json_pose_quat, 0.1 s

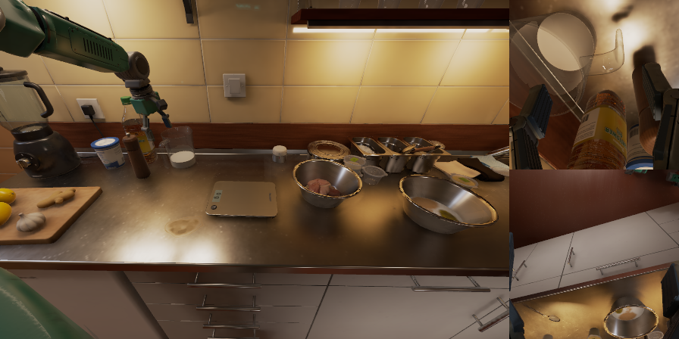R 312 -448 344, 0 0 -100, 0 100 0, 116. L 521 674 176, 17 2 -99, -97 -17 -17, 80. Base. Head 30 33. Camera 119 48 447, 72 42 -55, 50 -87 0
{"right": {"position": [0.312, -0.448, 0.344], "rotation": [0.001, 0.000, -1.000, 0.000], "gripper": 0.116}, "left": {"position": [0.521, 0.674, 0.176], "rotation": [0.064, -0.762, 0.642, -0.058], "gripper": 0.080}, "base": [0.000, 0.000, 0.000], "head": [0.525, 0.577]}

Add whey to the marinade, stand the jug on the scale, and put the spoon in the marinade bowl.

{"left": {"position": [0.520, 0.673, 0.147], "rotation": [0.067, -0.762, 0.641, -0.059]}}
